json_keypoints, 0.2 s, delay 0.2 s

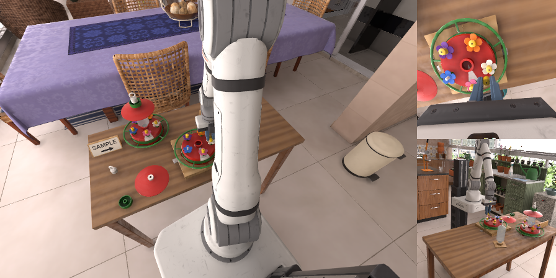R 401 -146 134, 0 -1 -100, -27 -96 1, 14. Base. Head -31 52. Camera -12 111 740, 53 -32 -79, -51 -86 0
{"arm": {"points": [400.2, -144.6, 254.4, 405.4, -129.5, 134.2, 396.1, -162.0, 134.5]}, "base": [0.0, 0.0, 0.000], "head": [-0.540, 0.906]}

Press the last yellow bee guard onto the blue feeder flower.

{"arm": {"points": [423.5, -59.0, 248.6, 426.7, -49.3, 128.7, 421.2, -68.6, 128.6]}, "base": [0.2, 0.0, 0.000], "head": [-0.538, 0.907]}
